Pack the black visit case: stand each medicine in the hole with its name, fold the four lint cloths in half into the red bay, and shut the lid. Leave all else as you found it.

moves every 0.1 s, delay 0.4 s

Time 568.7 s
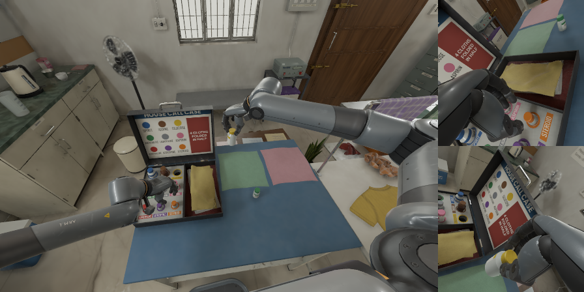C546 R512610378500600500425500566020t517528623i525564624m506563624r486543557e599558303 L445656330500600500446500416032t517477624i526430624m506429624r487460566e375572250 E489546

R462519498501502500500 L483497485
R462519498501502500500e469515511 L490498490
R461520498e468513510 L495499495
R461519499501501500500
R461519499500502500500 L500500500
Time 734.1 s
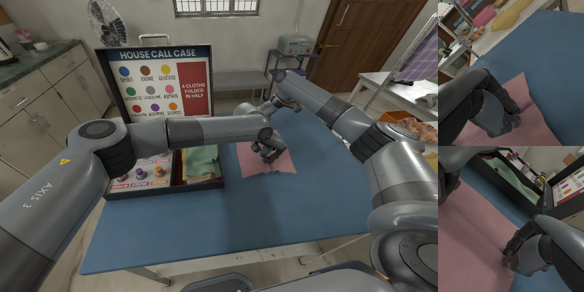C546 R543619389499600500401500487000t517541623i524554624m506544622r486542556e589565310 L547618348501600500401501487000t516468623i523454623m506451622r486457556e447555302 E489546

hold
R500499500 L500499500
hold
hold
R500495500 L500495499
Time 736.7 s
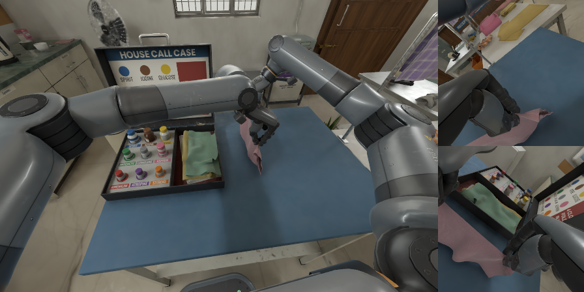C546 R528592387500600500401500487000t517542623i524555625m506543622r486543556e586555313 L532592346500600501401500487000t515466623i523453624m506452622r486457556e430542301 E489546

R487500498 L487500498
R492500499 L492500499
hold
L499500499
hold
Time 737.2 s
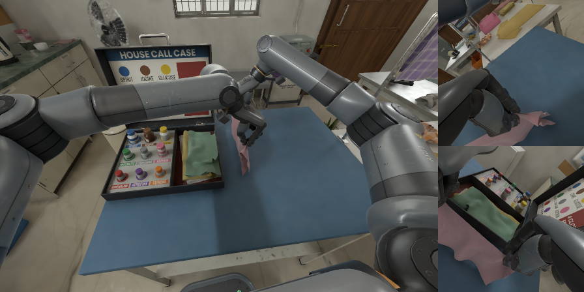C546 R518591386500600500401500487000t517542623i524555625m506543622r486543556e583555315 L523591345500600500401500487000t515466623i523453624m506452622r486457556e422541299 E489546

L500500500
hold
hold
hold
hold
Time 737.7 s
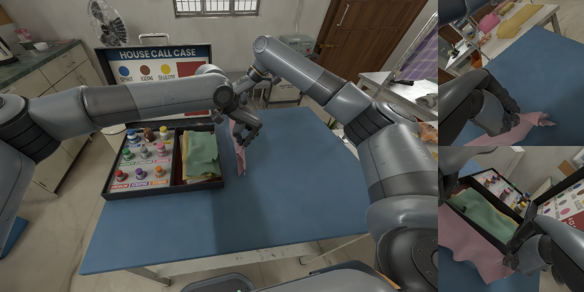C546 R516591385500600500401500487000t517542623i524555625m506543622r486543556e582555315 L520591344500600500401500487000t515466623i523453624m506452622r486457556e419541298 E489546

hold
hold
hold
hold
hold
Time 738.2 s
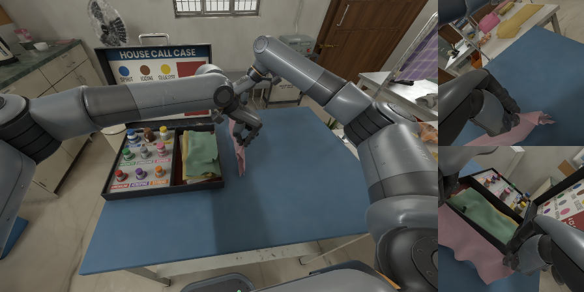C546 R516591385500600500401500487000t517542623i524555625m506543622r486543556e582555315 L521591345499600500401499487000t515466623i523453624m506452622r486457556e420541298 E489546

hold
hold
hold
hold
hold
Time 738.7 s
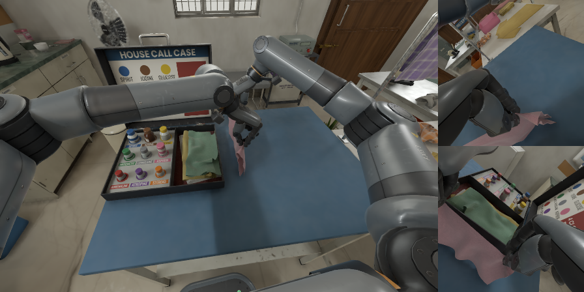C546 R516591385500600500401500487000t517542623i524555625m506543622r486543556e582555315 L521591345499600500401499487000t515466623i523453624m506452622r486457556e420541298 E489546

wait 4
R495500499e498495502 L496500499
R491500498e497497502 L491500498
R487499498e495501502 L487500498
R485500498e493502503 L485500498
R484501498e493501503 L485501497
R484501497e494499503 L484501497
R484500497 L484500497
R485499498 L484499498
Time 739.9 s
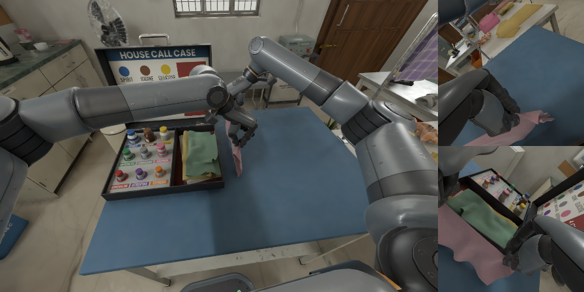C546 R512592385500600500401500487000t517542623i524555625m506543622r486543556e581555316 L516592344500600500401500487000t515466623i523453624m506452622r486457556e417542297 E489546

R485500498 L484500498
R484501498 L485501497
R484501498 L485502497
R484501498 L484501498
R485502498 L484502497
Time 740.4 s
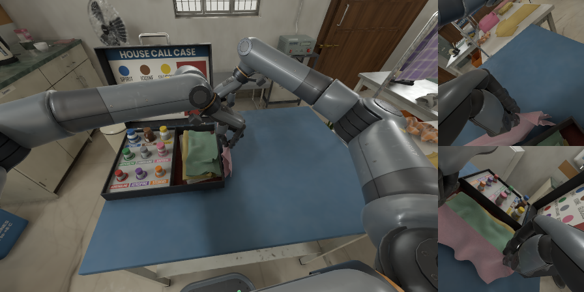C546 R503591384500600500401500487000t518542623i524555625m506543622r486543556e577554318 L508591343500600500401500487000t515466623i523453624m506452622r486457556e409542294 E489546

R485503497 L485503497
R485504497 L486504498
R485505498 L486505498e489501492
R485506498 L485507498e490499492
R486507498 L486507497500500499500
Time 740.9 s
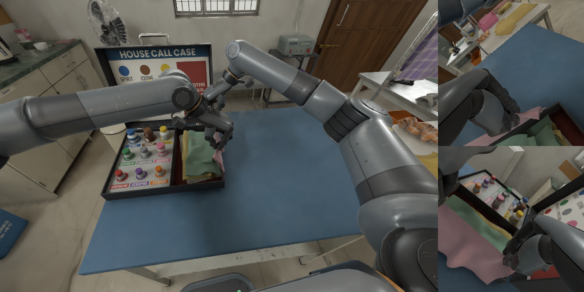C546 R495593383500600500401500487000t518542623i524555625m506543622r486543556e573555319 L499592342499600500401500487000t515466623i523453624m506452622r486457556e403543290 E489546

R487508498500500499500 L486507498500500498500
R487507498501500498500 L486507498500500498500
R486509498501500497500 L487509497500500497500
R486509498501500496500 L487509498501500496500
R487509498501500496500 L487510498500500496500
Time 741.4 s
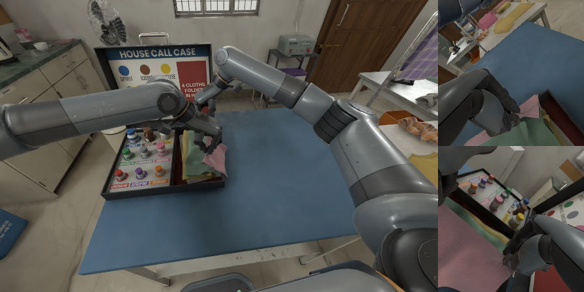C546 R487596381500600500401500487000t518542623i524555625m506543622r486543556e568557321 L491595341501600500401501487000t515466623i523453624m506452622r486457556e397544286 E489546

R487509498501500497500 L487510498500500497500
R487510498501500497500 L488510498501500497500
R488510498501500496500e486498502 L488510498501500496500
R488511498500500496500e486496501 L488510498500500496500
R487510498501500496500e484498502 L488510497500500496500
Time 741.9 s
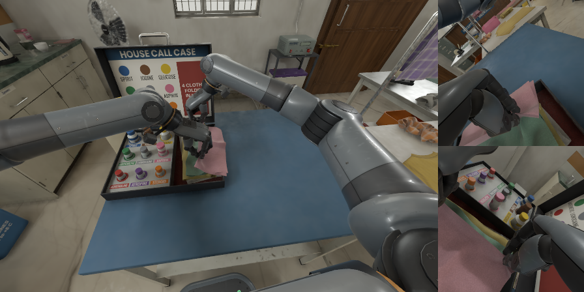C546 R479601381507600501401507487000t518542623i524555625m506543622r486543556e561557322 L484601340507600501401507487000t515466623i523453624m506452622r486457556e391548280 E489546

R488510499501500496500 L487510498500500496500
R488509498 L488510498500500497500
R490507499500500498500 L491507498500500498500
R494504500 L494504499
hold
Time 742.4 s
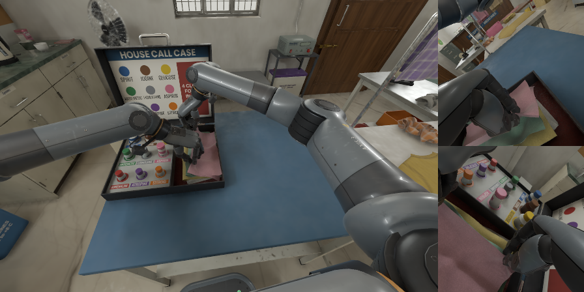C546 R473607380514599502402515487000t518542623i524555625m506543622r486543556e553557323 L477607339514599502402514487000t515466623i523453624m506452622r486457556e385552274 E489546

R500500500501500500500 L500501500500500500500
hold
L500500499
hold
R500500500
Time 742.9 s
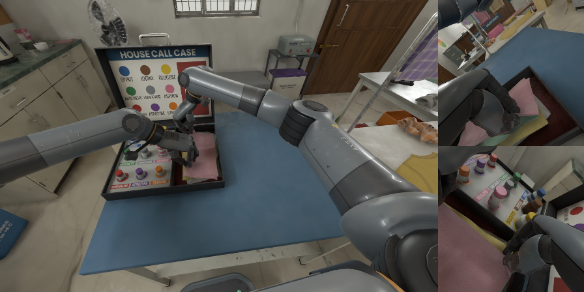C546 R469610379517599502402517487000t518542623i524555625m506543622r486543556e548558323 L473609338517599502402517488000t515466623i523453624m506452622r486457556e383555271 E489546

R499501500 L499501500500500499500
R498503500500500499500 L498503499500500498500
R496504499500500498500 L496504499500500498500
R495504499500500497500 L495504499501500498500
R495505499 L495504499
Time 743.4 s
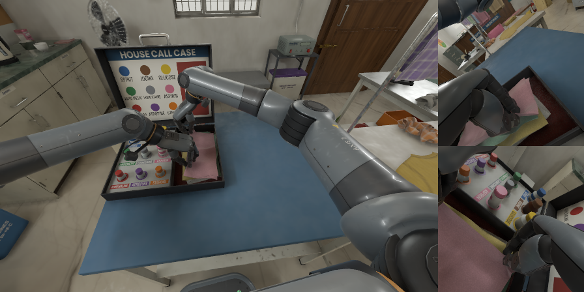C546 R469610379517598503402517487000t518542623i524555625m506543622r486543556e548558323 L473610338517599502402517488000t515466623i523453624m506452622r486457556e383555271 E489546

R495505499 L495504499500499499500
R496503499 L496504499
R498502500
L499501500
hold
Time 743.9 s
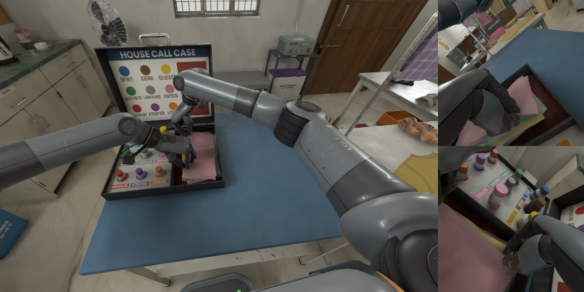C546 R467612379520598502403520487000t518542623i524555625m506543622r486543556e545558323 L471612338520598503403520488000t515466623i523453624m506452622r486457556e382556269 E489546

hold
hold
hold
R499499500500500501500t501514494i499492497m500498499r500500501 L500499499500500501500t503485495i499507497m500502499r500500501
R498498500500500502500t500502498i500500499m500509502r500498504 L499498499500500502500t502494498i500496501m500493501r500501505
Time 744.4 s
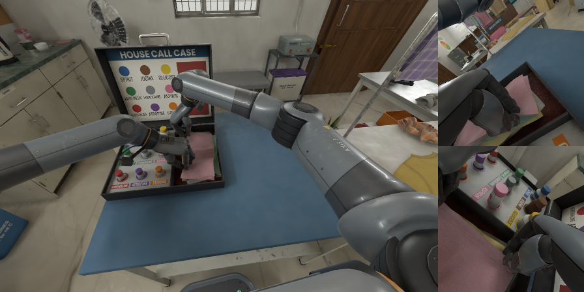C546 R466613379520598502403520487000t518542623i524555625m506543622r486543556e543559322 L470613338520598503403521487000t515466623i523453624m506452622r486457556e381557268 E489546

R499498500500500503500t499488500i501509500m500521504r500499505 L498498500500500503500t502505500i501485501m500484502r500502508
R499498500500500503500t499483501i501511500m500522502r500498507 L498498500499500503500t502509501i502483501m500484502r500500507
R499498499499500503500t499482501i501511500m500519501r500499507 L499498500499500503500t501511502i502483500m500487502r500501505
R499498499499500503500t500491501i501505500m500508500 L499498500500500503500t500506501i501491500m500494501r500501503
R499498500500500503500t500498500m500502500 L499498500500500503500r500501502e502493503
R499498500500500503500 L499498500500500504500
R500498499499500503500 L500498499500501504500
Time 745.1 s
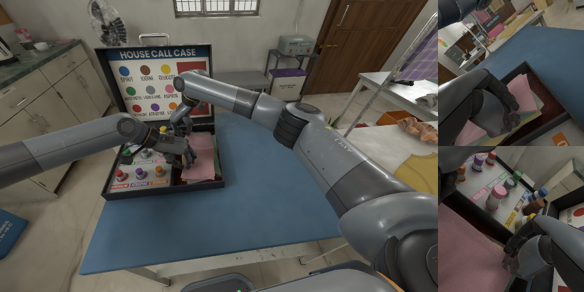C546 R465612379516599502402517487012t517534623i525563625m506560625r487541562e544559322 L469612338517599502402517487012t517468623i525441625m506438624r487459563e382556269 E489546

R500498499499500503500 L500498499499500503500
R500497500500500503500 L500497500499500503500
R500498500500500503500 L500497500
L500499500500500501500
hold
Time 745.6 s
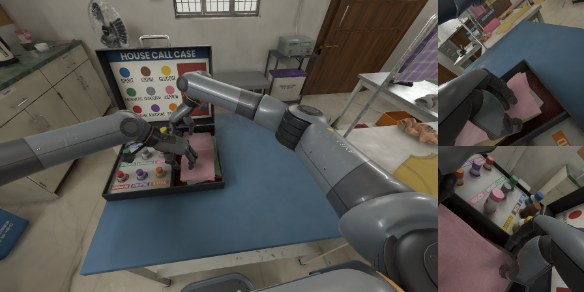C546 R464613379511599501401511487026t517526624i525568625m506568625r487540566e546561322 L469612338510599502401511487026t517474624i525432625m506433625r487460566e382554270 E489546

hold
hold
R502491500500500501500 L501488500500497502500
R504482499500500502500 L501475501499494503500
R507474499499500503500 L500465502499491504500
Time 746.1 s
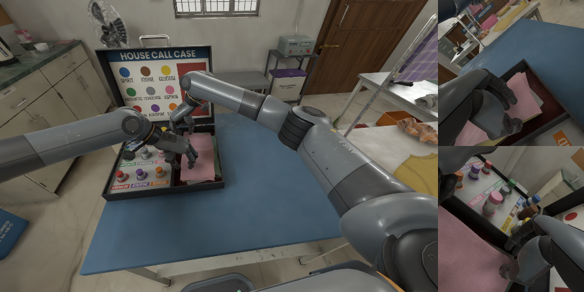C546 R464612379507600501401507487026t517526624i525568625m506568625r487540566e548561322 L468611338507600501401507487026t517474624i525432625m506433625r487460566e383553271 E489546

R510470499499500504500 L499461504499489504500
R515470499 L496468508500486503500e500478496
R522475499499500502500e523492499 L494480510501485502500
R527483499499500502500e526494498 L494488509501484500500
R531489499e528496496 L494493509501482499500
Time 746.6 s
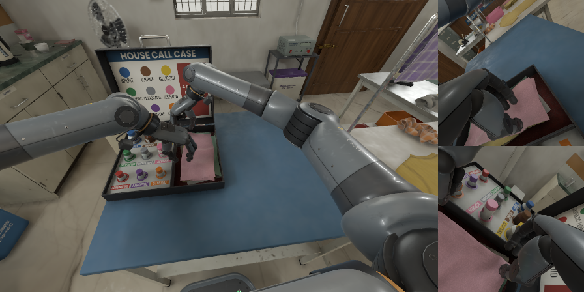C546 R466603378503600500401503487026t517526624i525568625m506568625r487540566e551559323 L468600338503600501403503477026t517474624i525432625m506433625r487460566e383548270 E489546

R533494499 L493496509502482499500
R533496499 L492496510502482499500
R533497499 L492497511502482499500
R533496499 L491497512502482499500
R534496499 L491497512502483499500
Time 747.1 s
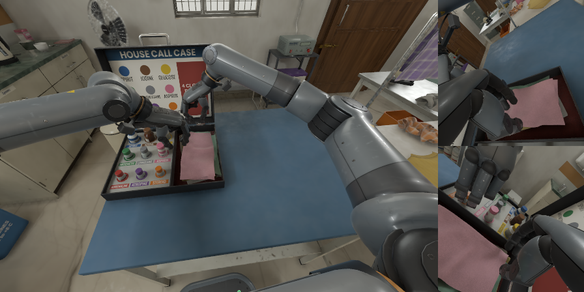C546 R480592378500600500401500487026t517526624i525568625m506568625r487540566e564555321 L465590344501600502415502448026t517474624i525432625m506433625r487460566e382539267 E489546

R534496499 L491497512502483500500
R533496498 L491497512502482500500
R533497497e522496489 L491497512502482499500
R533498496500501500500e524494487 L491497512502482499500
R533498494 L491497512502482499500
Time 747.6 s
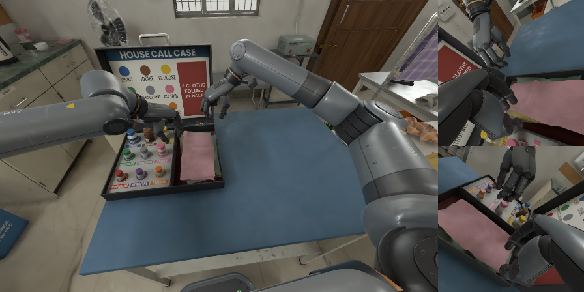C546 R499590377500600500401500487026t517526624i525568625m506568625r487540566e578555317 L460588350502600506437506422026t517474624i525432625m506433625r487460566e380538265 E489546

R533498493499502499500 L491497512502482499500
R532498493499502499500 L491497512502482500500e504499507
R532499493500502500500 L491497512501482500500e505499509
R533499492500502500500 L491496513502482499500e505501509
R533499492499502500500 L492497512502483499500e507500510
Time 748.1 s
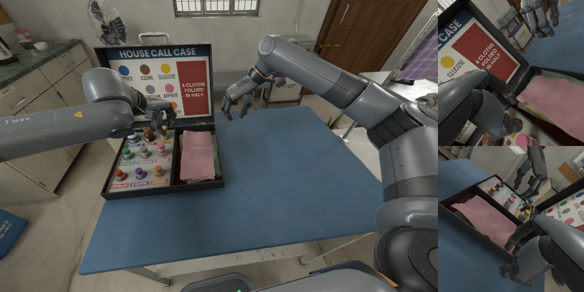C546 R517587375499600501401500489026t517526624i525568625m506568625r487540566e591553310 L455585357501599510468510406026t517474624i525432625m506433625r487460566e381539266 E489546

R531499493499502500500 L492497512502483500500e507502511
R524499494 L494498509501487500500e506501509
R515499496 L495499506501491500500
R507500498
hold
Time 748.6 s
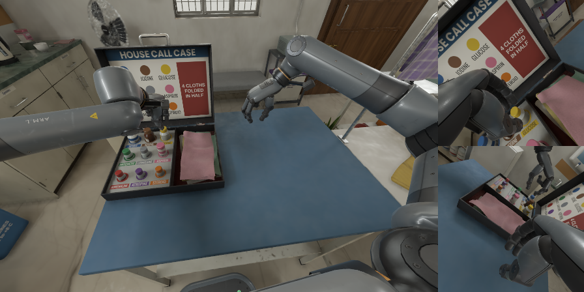C546 R535587370499600500400499493026t517526624i525568625m506568625r487540566e603551301 L450584364499599513501513401026t517474624i525432625m506433625r487460566e383539270 E489546

L500499500500500500500
L500499500
hold
R500497500 L500498500
R500493500e500493500 L500493500e500494500
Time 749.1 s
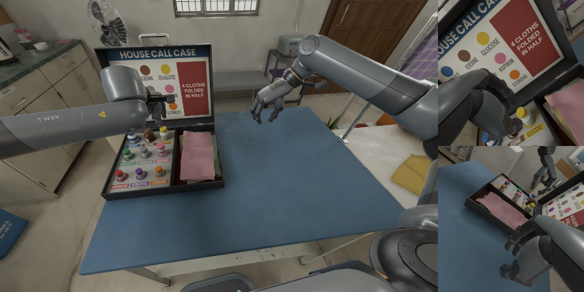C546 R541587369500600500400500493026t517526624i525568625m506568625r487540566e607549296 L449584366498599514513514402026t517474624i525432625m506433625r487460566e385540273 E489546

R500488500e500488499 L500488499e500488500
R500484499e501484499 L500484499e499484500
R500481499e500480500 L500481499e500480500
R500477500e500479500 L500477500e500478500
R500473500e500478500 L499473500e500477499
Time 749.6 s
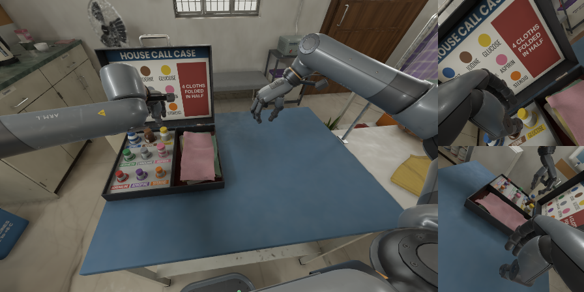C546 R541587369500600500400500493026t517526624i525568625m506568625r487540566e606550296 L449583367498599514513514402026t517474624i525432625m506433625r487460566e385540273 E489546

R500477500e500480500 L500477500e500479500
R500479500e500480500 L500479500e500480500
R500482500e500480500 L500481500e500481500
R500480500e500481500 L500481500e500481500
R500481500e500482500 L500482500e500481500
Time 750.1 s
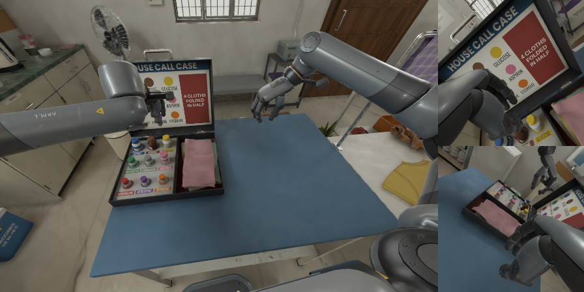C546 R541585369500600500400500493026t517526624i525568625m506568625r487540566e606550296 L449581366498599514513514402026t517474624i525432625m506433625r487460566e385540273 E489546

R500482500e500481500 L500481500e500481500
R500482500e500481500 L500482500e500482500
R500481500e500482500 L500482500e500482500
R500482500e500483500 L500482499e500482500
R500482499e500481500 L500481499e500481500
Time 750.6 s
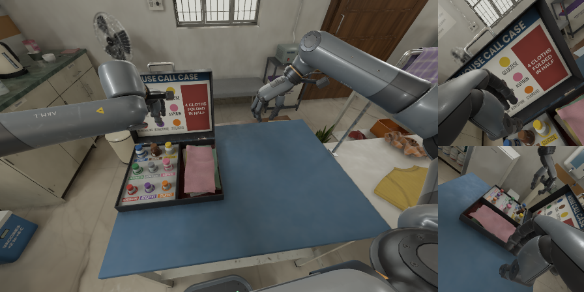C546 R541585369500600500400500493026t517526624i525568625m506568625r487540566e606550296 L449582367498599514513514402026t517474624i525432625m506433625r487460566e385540273 E489546

R500482499e501481499 L500481500e500481500
R500480500e500481500 L500480500e500481500
R500480500e500481500 L500481500e500481500
R500482500e500481500 L500482500e500482500
R500483500e500482500 L500483500e500483500
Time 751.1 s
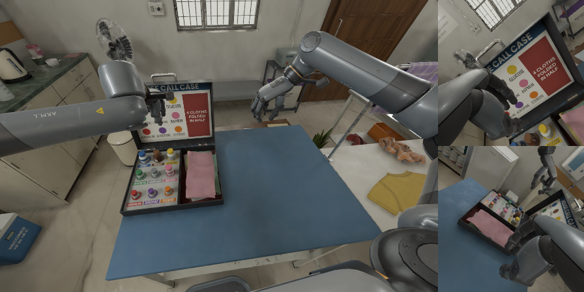C546 R541585369500600500400500493026t517526624i525568625m506568625r487540566e606550296 L449582366498599514513514402026t517474624i525432625m506433625r487460566e385540273 E489546

R500483500e500483500 L500484500e500483500
R500483500e500483500 L500482500e500482500
R500482500e500483500 L500481500e500482500
R500481499e500482500 L500481499e500482500
R499482499e500482500 L500482499e500482500
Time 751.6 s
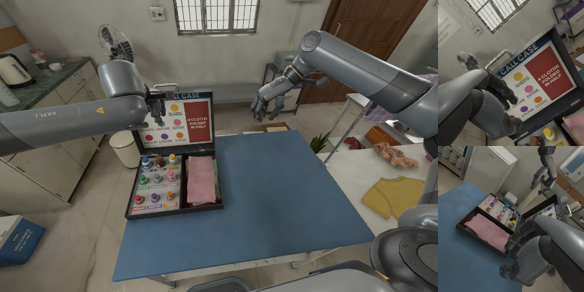C546 R541585369500600500400500493026t517526624i525568625m506568625r487540566e606549296 L449582367498599514513514402026t517474624i525432625m506433625r487460566e385540273 E489546

R500482500e500482500 L500482500e500482500
R500483500e500482500 L500483500e500483500
R500484500e500483500 L500484500e500483500
R500487500e501484499 L500487500e500484500
R500491500e501487499 L500491500e499488500
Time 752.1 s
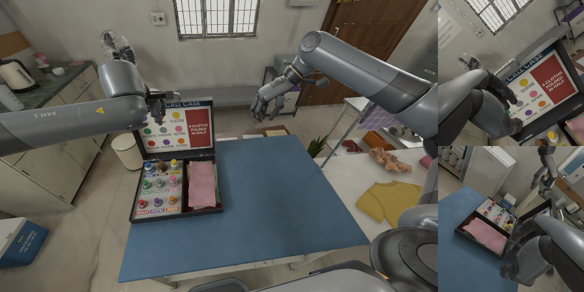C546 R541585369500600500400500493026t517526624i525568625m506568625r487540566e606550296 L449582366498599514513514402026t517474624i525432625m506433625r487460566e385540273 E489546

hold
hold
hold
hold
hold
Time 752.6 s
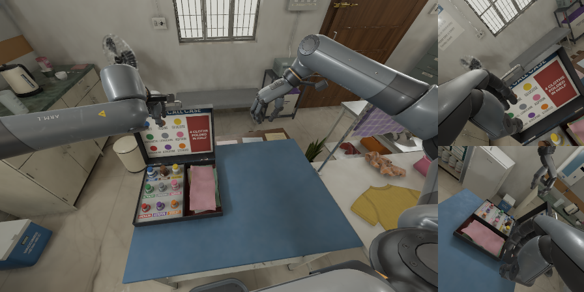C546 R541587369500600500400500493026t517526624i525568625m506568625r487540566e606550296 L449584367498599514513514402026t517474624i525432625m506433625r487460566e385540273 E489546

L499499507t500501500i500499500m500498500
L498499516t500506500i501494500m500494500
L498499525
L498498530
L498498532
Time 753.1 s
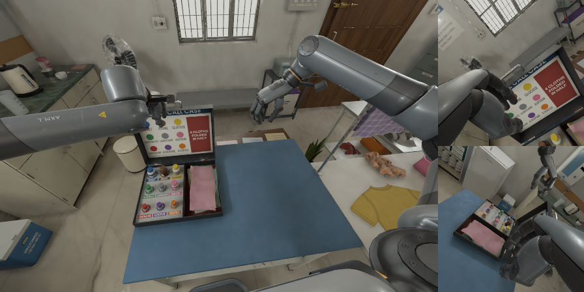C546 R541588369500600500400500493026t517526624i525568625m506568625r487540566e606549296 L449584367498599514513514402026t517474624i525432625m506433625r487460566e385540273 E489546

L498498532
L498498531e516498515
L498498530
L497497531
L497498532
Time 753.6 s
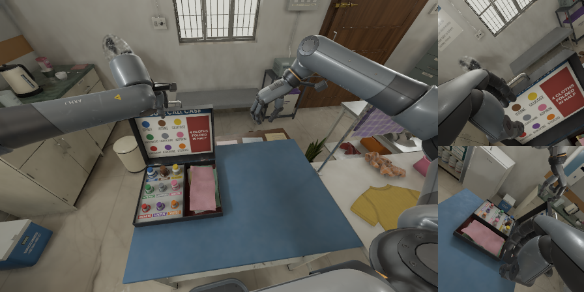C546 R541588369500600500400500493026t517526624i525568625m506568625r487540566e606549296 L447583382498599513513513402037t517480624i526426625m506427625r487460566e391542280 E489546

L498498532
L498499531
L498505527
L498514521
L498523514
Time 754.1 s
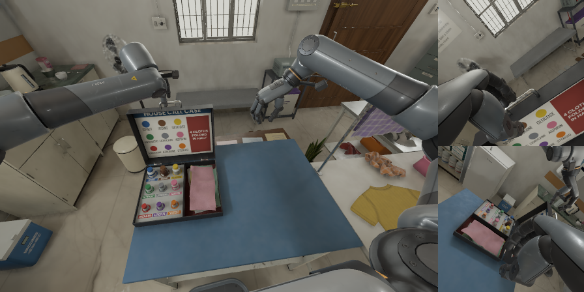C546 R541587369500600500400500493026t517526624i525568625m506568625r487540566e606549296 L446582399498599513513513402037t517480624i526426625m506427625r487460566e402542289 E489546

L498527507
L499523503e502508501
L500515501
L500506501
L500502500
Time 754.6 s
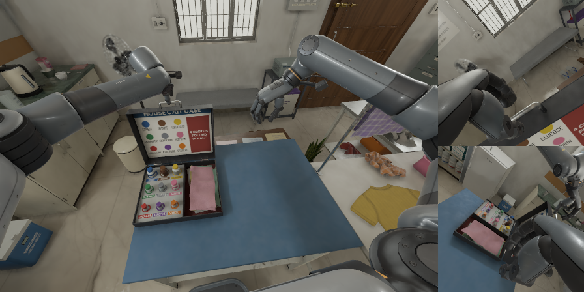C546 R541587369500600500400500493026t517526624i525568625m506568625r487540566e606549296 L445589411498599513513513402037t517480624i526426625m506427625r487460566e413546296 E489546

hold
hold
Lt500496500i500504500m500504500
Lt500493500i499506500m500506500
Lm500506500
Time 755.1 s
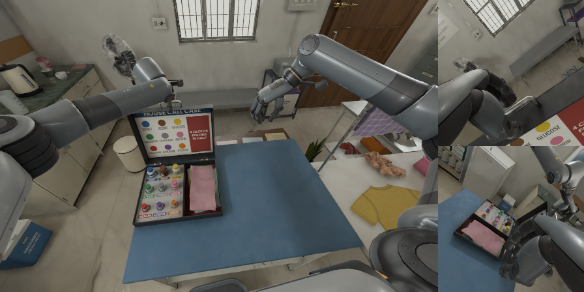C546 R541587369500600500400500493026t517526624i525568625m506568625r487540566e606549296 L445595412498599514513514402037t517480624i526426625m506427625r487460566e414549297 E489546

Lt500495500i499506500m500506500
Lt500496500i499506500m500506500
Lt500496500i499506500m500506500
Lt500496500i499506500m500506500
Lt500495500i499506500m500506500
Lt500495500i499506500m500506500
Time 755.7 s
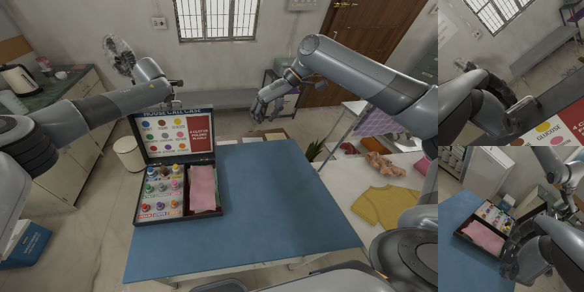C546 R541587369500600500400500493026t517526624i525568625m506568625r487540566e606549296 L445595412498599514513514402024t517473624i525433625m506433625r487460566e414549297 E489546

Lt500495500i499507500m500506500
Lt500495500i499506499m500506499
Lt500495500
Lm500502499
Lt501492497i500505498m500504498r500500499
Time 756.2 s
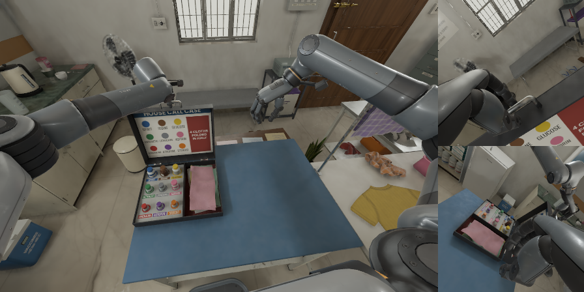C546 R541587369500600500400500493026t517526624i525568625m506568625r487540566e606549296 L445595412498599514513514402008t517467624i524442625m506443625r487460566e414549297 E489546

Lt502485494i499509497m500507496r500500497
Lt502479491i499512495m500510494
Lt502481492m500509495r500500497
Li499512495m500508496r500500497
Li499511496
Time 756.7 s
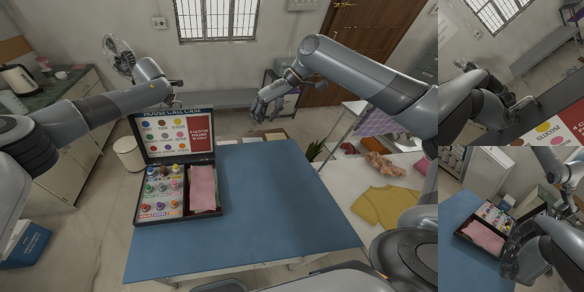C546 R541587369500600500400500493026t517526624i525568625m506568625r487540566e606549296 L445595412498599513513514402000t517463624i524447625m506447625r487460566e414549297 E489546

L500496499r500500497
L499494499
Lr500499497
hold
hold
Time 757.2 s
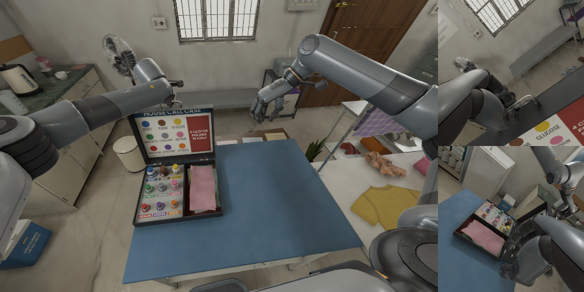C546 R541587369500600500400500493026t517526624i525568625m506568625r487540566e606549296 L445596412498599513513514402000t517460623i524448624m506450623r487460561e414549296 E489546

L501493491502500500500r500499498
L502492482503500500500
L503491473504500500500
L504491466504500501500
L505489462504500501500
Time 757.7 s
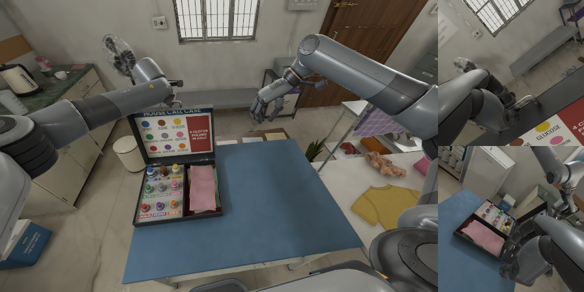C546 R541587369500600500400500493026t517526624i525568625m506568625r487540566e606549296 L445595411498599513513513402000t517461623i524448625m506450624r487459558e414549296 E489546

L505491462505500500500e474497480
L505493463505500500500e477496480
Re500502501 L506493462504501501500m500506496r500499500e480497481
L506495462504501501500e481498481
L506497462505500501500
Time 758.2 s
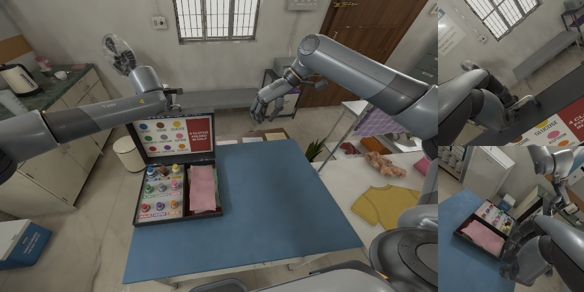C546 R541587369500600500400500493026t517526624i525568625m506568625r487540566e606549296 L447593398497598521513521403000t517461623i524448625m506450624r486458556e400548288 E489546

L506500461504500501500
L506500462504500501500
L506501462505500501500
L506503462505500500500
L506505462504500500500e491506487
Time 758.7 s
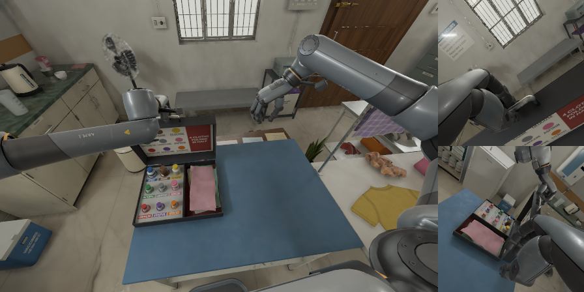C546 R541587369500600500400500493026t517526624i525568625m506568625r487540566e607550295 L449594379496595531512531406000t517462623i524448625m506450624r486457556e388549277 E489546

L507507463504500501500e493507488
L507509463505501501500e495508490
L507511463505501501500e494508488
L507513464504501501500e495510489
L507513464504500501500e496511491
